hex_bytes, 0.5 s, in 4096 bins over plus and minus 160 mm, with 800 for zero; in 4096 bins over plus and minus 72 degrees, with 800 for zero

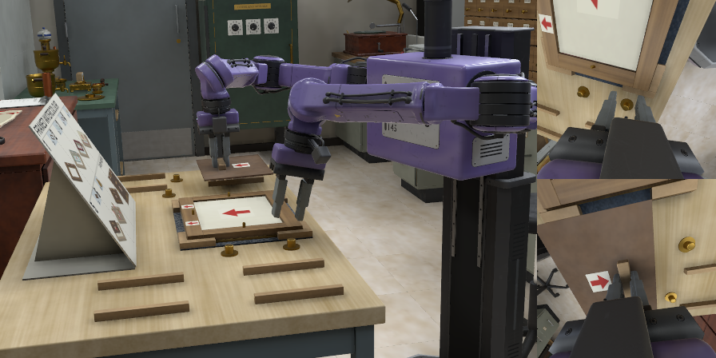R -130 394 1714, 1 100 0, -98 1 -18, 17. L 22 405 1320, -22 97 -4, 96 23 18, 35. Camera 463, -1 25 97, 100 4 0

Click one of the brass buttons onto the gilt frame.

E888A77C781F80E802FFF6AD8078E87178017FCA05
